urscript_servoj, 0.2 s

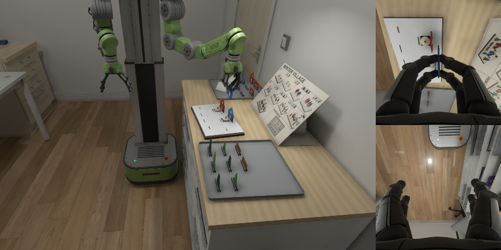R joints -14 -50 91 77 106 164 30, 367 -125 1006, 0 0 -100, 0 100 0, 126, tips 18 -74 147, 18 74 147, -18 74 147, -18 -74 147. L joints 36 3 68 48 102 165 -18, 453 483 1033, -1 4 -100, -7 100 4, 0, tips 19 7 146, 18 -6 146, -18 -5 146, -18 7 146. Torso joints 771. Base. Camera 1489 129 1524, -82 10 -57, 11 99 3
servoj([-0.2468, -0.8744, 1.5925, 1.3426, 1.8443, 2.8619, 0.5207]) # right
rq_move(0) # right
set_thumb([0.018, -0.074, 0.147]) # right
set_index([0.018, 0.074, 0.147]) # right
set_middle([-0.018, 0.074, 0.147]) # right
set_ring([-0.018, -0.074, 0.147]) # right
servoj([0.6345, 0.0611, 1.1820, 0.8345, 1.7884, 2.8783, -0.3224]) # left
rq_move(255) # left
set_thumb([0.019, 0.007, 0.146]) # left
set_index([0.018, -0.006, 0.146]) # left
set_middle([-0.018, -0.005, 0.146]) # left
set_ring([-0.018, 0.007, 0.146]) # left
set_torso([0.771])
set_base([0.000, 0.000, 0.0000])

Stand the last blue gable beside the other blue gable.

servoj([-0.2466, -0.8753, 1.5937, 1.3420, 1.8444, 2.8625, 0.5203]) # right
servoj([0.5404, 0.1718, 0.9690, 0.9311, 1.8260, 2.8365, -0.1838]) # left
set_thumb([0.019, -0.017, 0.132]) # left
set_index([0.018, 0.027, 0.124]) # left
set_middle([-0.018, 0.030, 0.122]) # left
set_ring([-0.018, -0.026, 0.123]) # left
